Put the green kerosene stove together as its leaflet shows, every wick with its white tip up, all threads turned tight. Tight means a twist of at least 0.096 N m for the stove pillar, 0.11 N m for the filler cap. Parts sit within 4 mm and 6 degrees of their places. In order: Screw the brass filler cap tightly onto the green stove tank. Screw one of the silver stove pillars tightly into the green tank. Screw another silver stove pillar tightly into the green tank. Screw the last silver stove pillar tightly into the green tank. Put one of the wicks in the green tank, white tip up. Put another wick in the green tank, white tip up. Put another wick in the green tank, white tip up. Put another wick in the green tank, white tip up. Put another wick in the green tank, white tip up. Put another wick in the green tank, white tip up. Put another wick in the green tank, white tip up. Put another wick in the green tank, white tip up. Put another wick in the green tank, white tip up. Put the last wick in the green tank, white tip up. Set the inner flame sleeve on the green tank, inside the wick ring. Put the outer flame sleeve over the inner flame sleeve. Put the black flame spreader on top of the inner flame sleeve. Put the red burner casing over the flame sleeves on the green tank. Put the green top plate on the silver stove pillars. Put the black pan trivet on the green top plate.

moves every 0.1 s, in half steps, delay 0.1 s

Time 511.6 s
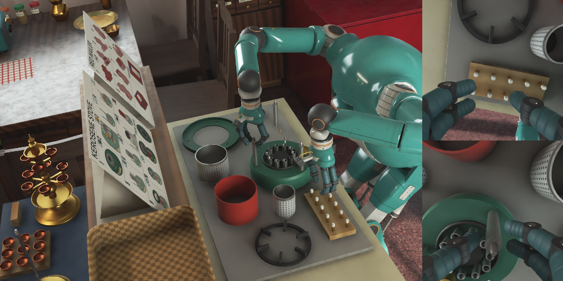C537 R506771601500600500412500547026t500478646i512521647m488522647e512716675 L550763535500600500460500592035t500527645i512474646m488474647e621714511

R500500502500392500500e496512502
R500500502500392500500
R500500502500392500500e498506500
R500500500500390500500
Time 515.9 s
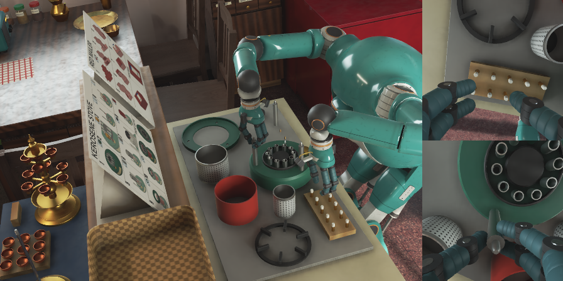C537 R506771602500600501559500420008t500487646i512512647m488512646e510722675 L550762535500600500460500592035t500527645i512474646m488474647e621714511

R502500498500610500500
R500498496500610500500e502488498
R500498496500608500500
R500498496498610500500
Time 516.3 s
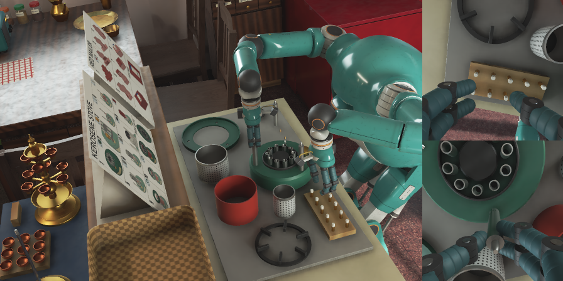C537 R507771602500600501471501404007t500487646i512512647m488512646e511721675 L550763535500600500460500592035t500527645i512474646m488474647e621714511

R500498496498610500500e502490498
R500498496500610500500
R498498496500608500500e504486496
R498498496500608502500
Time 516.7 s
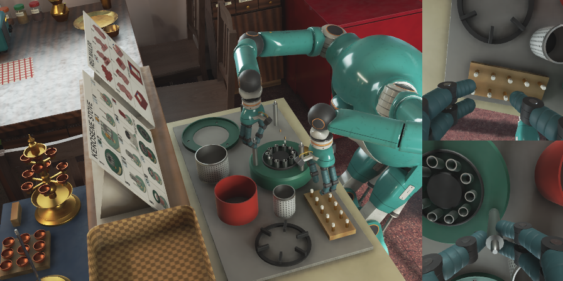C537 R507771601501600501414501448007t500487646i512511647m488512646e511719675 L550763535500600500460500592035t500527645i512474646m488474647e621714511

R498498496498610502500
R496498496498610500500e504484500
R496498496500610500500
R496498496500610500500
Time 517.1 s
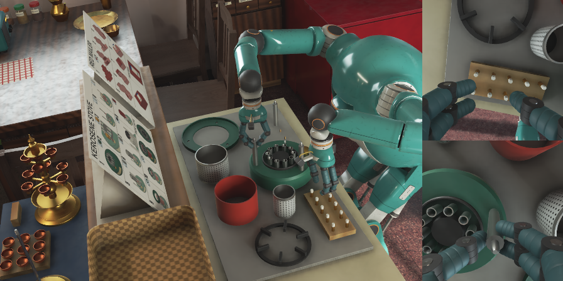C537 R507771601501600500404501528007t500487646i512511647m488512646e512716675 L550763535500600500460500592035t500527645i512474646m488474647e621714511

R496498496500610502500
R494498498500610502500e506482498
R494498498500602500500
R496498498500562500500
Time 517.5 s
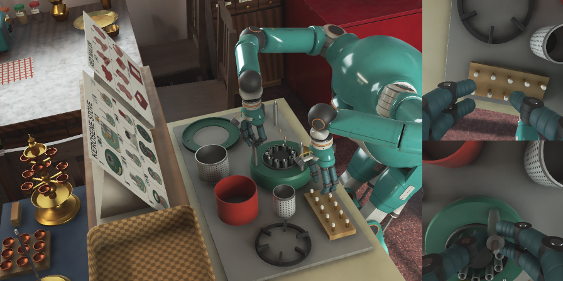C537 R507771600500600500455500589007t500487646i512512647m488512646e513713674 L550763535500600500460500592035t500527645i512474646m488474647e621714511

R496498500500522502500
hold
hold
R500500500500500500500
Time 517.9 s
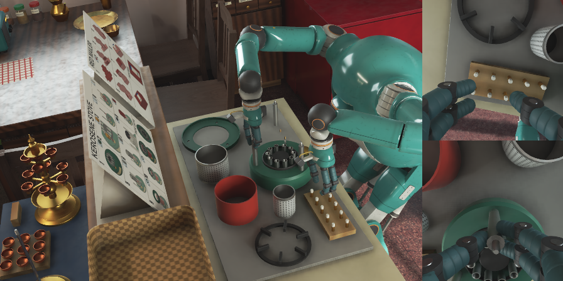C537 R507771600500600500473500596007t500488645i512512647m488512647e513713674 L550763535500600500460500592035t500527645i512474646m488474647e621714511

hold
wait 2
R498498500500498500500t500510497i500494498
R496498500500496500500t500504499i500497499m500498499
Rt500499500i500501500m500501500
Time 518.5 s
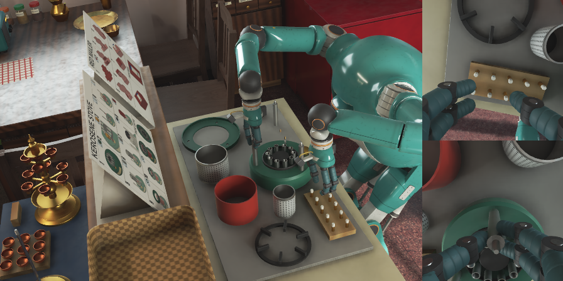C537 R507771600500600501471500596008t500487646i512512647m488513647e513713674 L550763535500600500460500592035t500527645i512474646m488474647e621714511

R496498500498496500500t500498500i500502500m500502500
Rt500497500i500503500m500503500
R496500500500490500500t500496500i500504500m500503500
R498500500500452500500t500493499i500507499m500507499
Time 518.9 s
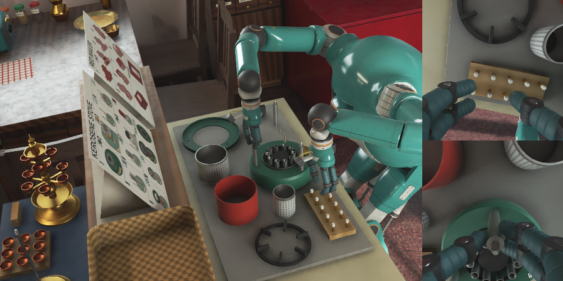C537 R506771600500600500467500594015t500484646i512515647m488516647e513713675 L550763535500600500460500592035t500527645i512474646m488474647e621714511

R500500500500412500500m500507499
R502500500500394500500i500503500m500503500e498508500
R502502500500392500500t500499500i500501500
R500500500500392500500
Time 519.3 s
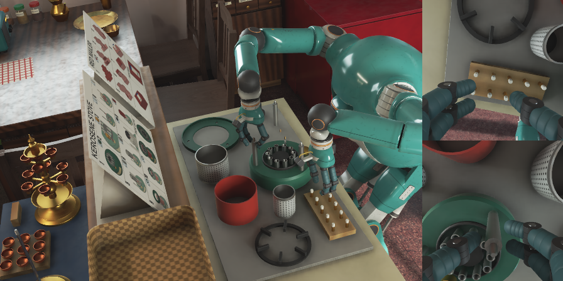C537 R506771600500600500413500548025t500478645i512520647m488521647e512716675 L550763535500600500460500592035t500527645i512474646m488474647e620714511

R500500502500392500500
R500500502500392500500e498506502
R500500502500392500500
R500498500500392500500
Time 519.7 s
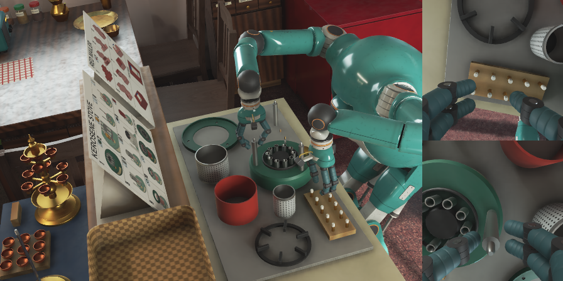C537 R506771601501600500405500469025t500478645i512520647m488521647e511718675 L550763535500600500460500592035t500527645i512474646m488474647e621714511

R500502500500392500500
R498502502500392500500
R498500502500392500500e498504500
R500498500500392500500
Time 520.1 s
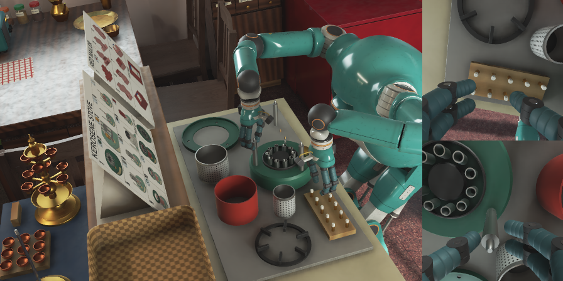C537 R506771601501600500458500409025t500478645i512520647m488521647e511721675 L550763535500600500460500592035t500527645i512474646m488474647e621714511

R500500500500392500500
R498502500500392500500
R498500500500392500500e500502502
R500500500500392500500
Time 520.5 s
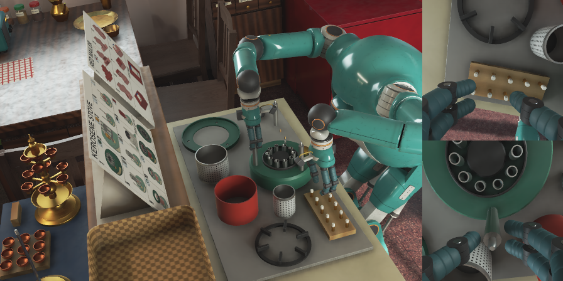C537 R506771601501600500538500407025t500478645i512520646m488521647e510723675 L550763535500600500460500592035t500527645i512474646m488474647e621714511

R500500500500392500500
R500500498500392500500
R498500498500390500500e500506498
R500500498500390500500
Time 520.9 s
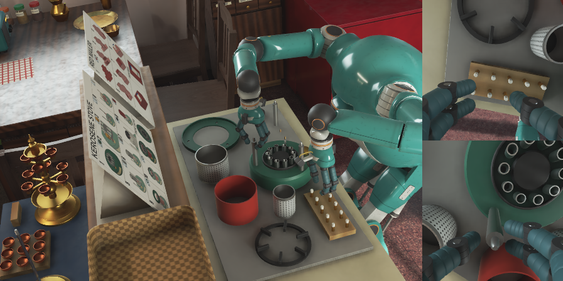C537 R506771601501600500594500465025t500478645i512520646m488521647e510724674 L550763535500600500460500592035t500527645i512474646m488474647e621714511

R500500500500392500500
R500500500500392500500e500502500
R500500498500400500500
R500500498500436500500
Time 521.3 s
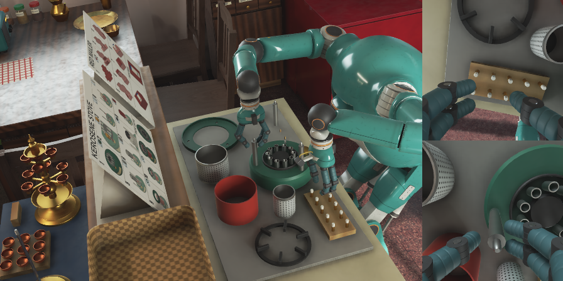C537 R506771600500600500591499543025t500478645i512520646m488521647e510725673 L550763535500600500460500592035t500527645i512474646m488474647e621714511

R500500500
hold
R500500500500500500500
hold
Rt500504500i500496500m500496500
Rt500505500i500495500m500495500
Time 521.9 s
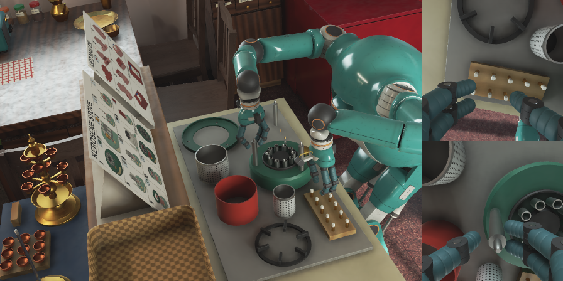C537 R506771600501600500586499552025t500479645i512520646m488521647e510726673 L550763535500600500460500592035t500527645i512474646m488474647e621714511

Rt500505500m500495500
Rt500505500i500495500m500495500
Rt500505500i500499500m500495500
Rt500505500i500501500m500494500
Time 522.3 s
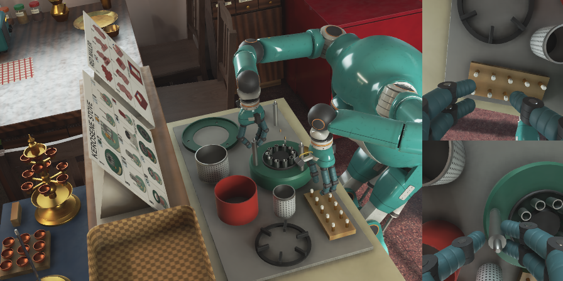C537 R506771600501600500586499552012t500486645i512516647m488515647e510726673 L550763535500600500460500592035t500527645i512474646m488474647e621714511

Rt500505500i500501500m500500499
Rt500501499i500497499m500498499
Rt500504498i500494498m500495498
Rt500507496i500491497m500491497
R500500502500508500500t500507497
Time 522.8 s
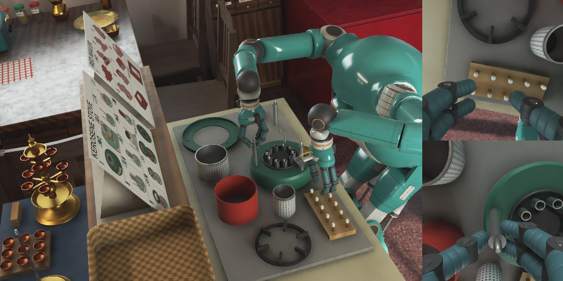C537 R506771600501600500586499551008t500488645i512515646m488513647e510726673 L550763535500600500460500592035t500527645i512474646m488474647e621714511

R500500502500546500500t500505498i500494498m500494498
R498498502500586500500e500494502
R498498502500604502500i500495499
R500498502500610502500e500492504
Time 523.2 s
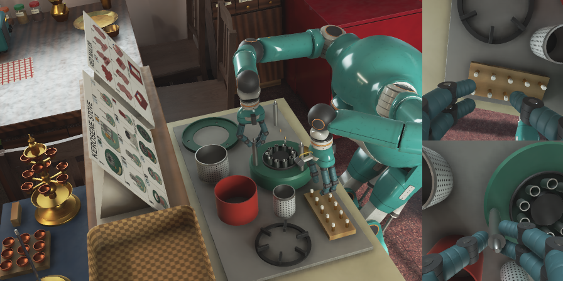C537 R506771601500600500600500500008t500488645i512515646m488513647e510725674 L550763535500600500460500592035t500527645i512474646m488474647e621714511

R500498502500610500500
R502500502500610500500e500492502
R502500502500608500500
R502498500500608500500
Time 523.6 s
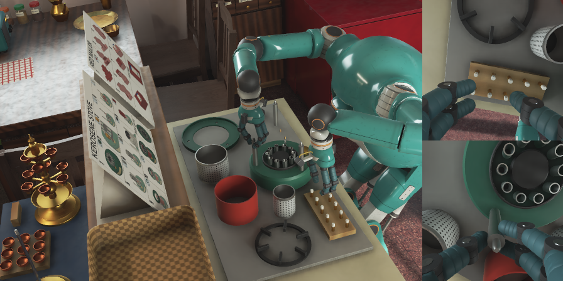C537 R506771601500600500567500426008t500488645i512514647m488512646e510724675 L550763535500600500460500592035t500527645i512474646m488474647e620715511

R502498500500610500500t500506497e502488504
R502500498500610500500t500507497
R502500498498610500500t500509496i500495498
R502500498498610500500t500510496m500495498e500490502
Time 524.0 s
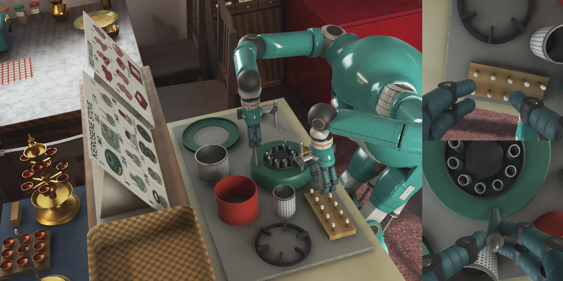C537 R506771602501600500480500402008t500487645i512513646m488511646e510722675 L550763535500600500460500592035t500527645i512474646m488474647e621714511

R502500496500610500500i500495498
R502498496500608500500
R502498496500610500500e504486496
R500498494500608500500
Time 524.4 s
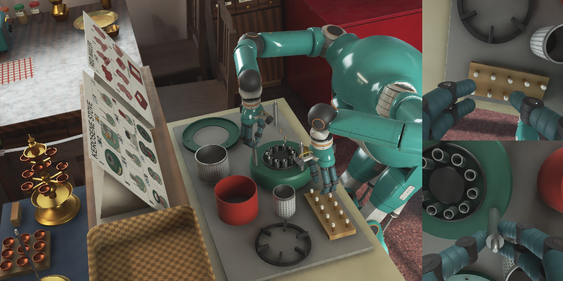C537 R507771602501600500420501440008t500487645i512513646m488511646e511719675 L550763535500600500460500592035t500527645i512474646m488474647e621714511

R500498494500608502500
R500498494498610502500
R498498494498610500500e504486500
R498498494498610500500
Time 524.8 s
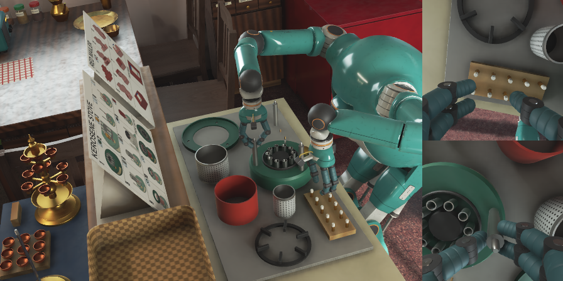C537 R507771601500600500402500518008t500487645i512513646m488511646e511717675 L550763535500600500460500592035t500527645i512474646m488474647e620714511

R496498494500610500500
R496498494500608500500e506484494
R494498496500608502500
R494498496500602502500
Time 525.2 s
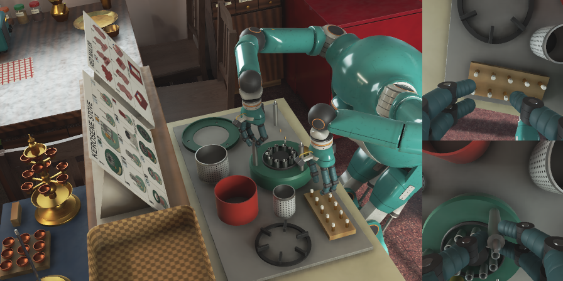C537 R507771600500600501455500589008t500488645i512514647m488512646e513714674 L550763535500600500460500592035t500527645i512474646m488474647e621714511

R494498498500564500500
R496498498498522500500
hold
hold
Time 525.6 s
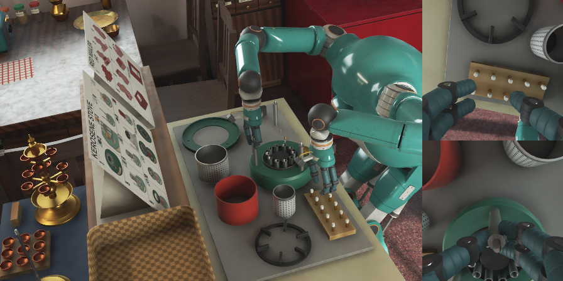C537 R507771600501600500473500596008t500488645i512514647m488512646e513714674 L550763535500600500460500592035t500527645i512474646m488474647e621714511

R500500500500500500500
Ri500493497
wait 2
R498498500500498500500t500508497i500494498m500495499
R496498500500496500500t500503498i500498499m500498499
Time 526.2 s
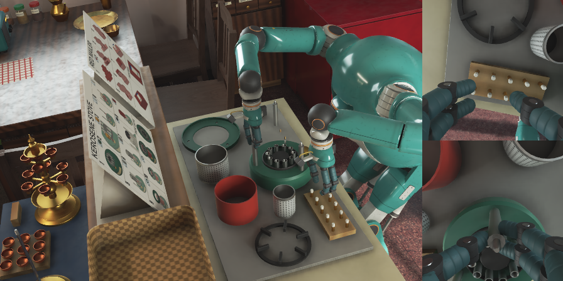C537 R507771600501600500472500596008t500488645i512514646m488512646e513714674 L550763535500600500460500592035t500527645i512474646m488474647e621714511

R496498498500496500500t500499500i500501500m500501500
R496498500500496502500t500498500i500502500m500502500
R494498500t500497500i500503500m500503500
R492500499500490500500t500496500i500504500m500504500
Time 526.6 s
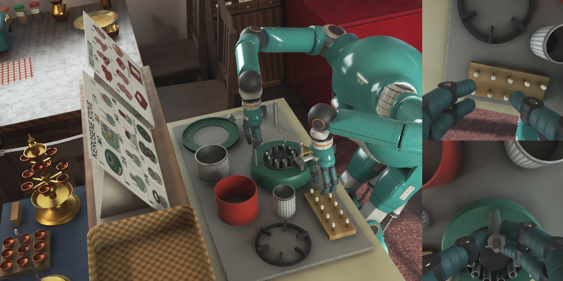C537 R507771600500600500470500595013t500486645i512516647m488515647e513714674 L550763535500600500460500592035t500527645i512474646m488474647e621714511

R496500500500452500500t500493500i500505500m500506500
R500500500500412500500i500503500m500506499
R502502502500394500500m500504500e496512504
R500502502500392500500m500501500
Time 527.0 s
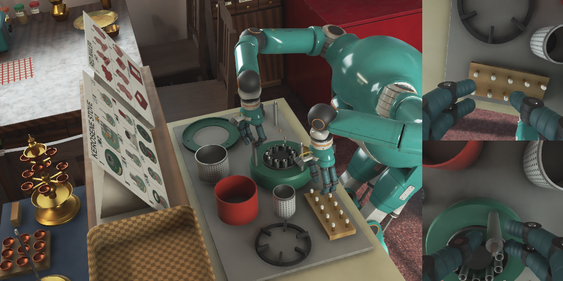C537 R506771600500600500424500565024t500479645i512520647m488521646e512716674 L550763535500600500460500592035t500527645i512474646m488474647e620714511

R500500502500390500500
R500500500500390500500e498508502
R500500502500392500500
R500498502500392500500
